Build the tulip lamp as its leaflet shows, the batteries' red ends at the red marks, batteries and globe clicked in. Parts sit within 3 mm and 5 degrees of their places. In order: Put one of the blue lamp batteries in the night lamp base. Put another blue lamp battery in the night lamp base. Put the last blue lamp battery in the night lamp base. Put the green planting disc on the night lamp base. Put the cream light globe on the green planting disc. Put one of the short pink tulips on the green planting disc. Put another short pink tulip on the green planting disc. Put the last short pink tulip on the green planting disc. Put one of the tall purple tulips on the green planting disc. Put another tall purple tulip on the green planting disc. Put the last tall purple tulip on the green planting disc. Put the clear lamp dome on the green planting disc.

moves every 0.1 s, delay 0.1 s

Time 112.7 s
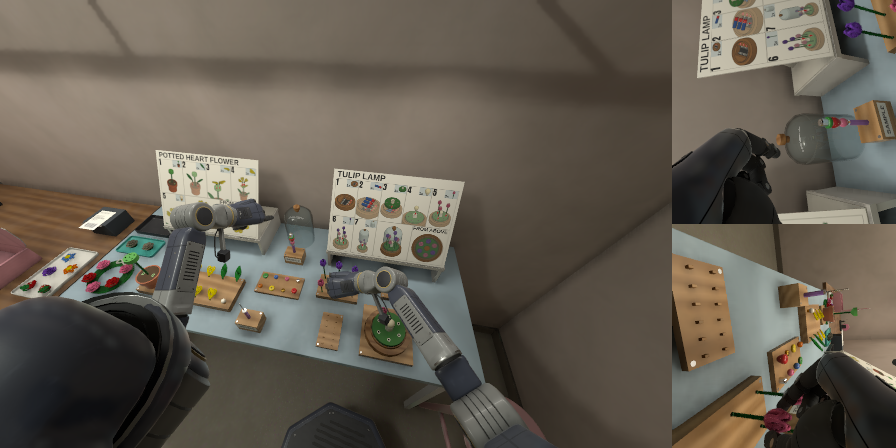C545 R501672345484578560403500475010t515528625i515563626m506544574r490541565l478539559e565627254 L433629380474577558409500459072t515512623i516395624m506456575r490460566l478461560e415623274

R501498499
R501495499t501513497m500500497r500500497l501501497
R501487498m500500497r500500497l501501497
R501478497m500500497
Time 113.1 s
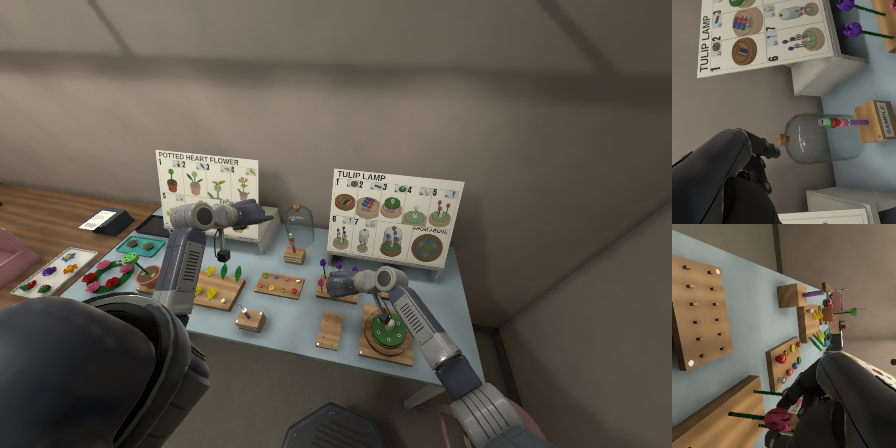C545 R501669345484578560403500475009t515529624i515563626m506544570r490541562l479540556e565627254 L433629380474577558409500459072t515512623i516395624m506456575r490460566l478461560e415623274

R505468495t501512497m500500497r500500497l500500498
R511460492i502488496m500500497r500501497l500500498
R518458488
R524460484500500501500m500500497r500501498l500501498
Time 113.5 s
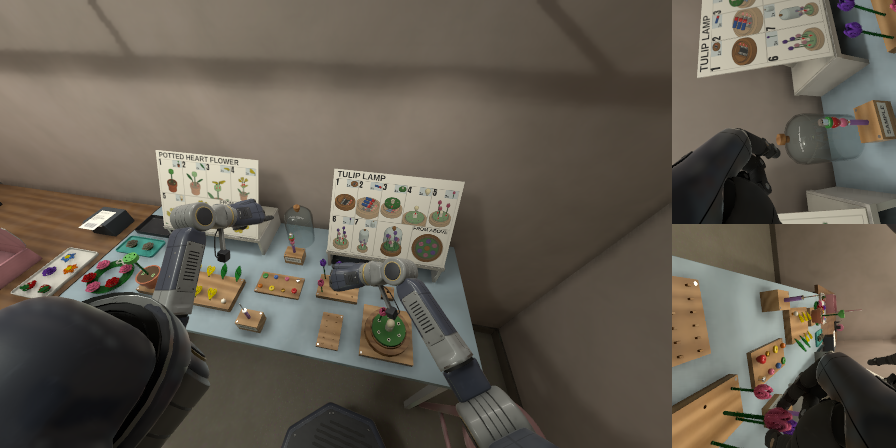C545 R505653342484578560403500475009t515529624i516563625m506544567r490541558l479540553e568628252 L433629380474577558409500459072t515512623i516395624m506456575r490460566l478461560e415623274

R530463481
R535468479m500500497r499501498
R539475477499500500500
R542482475m500501498l500501499
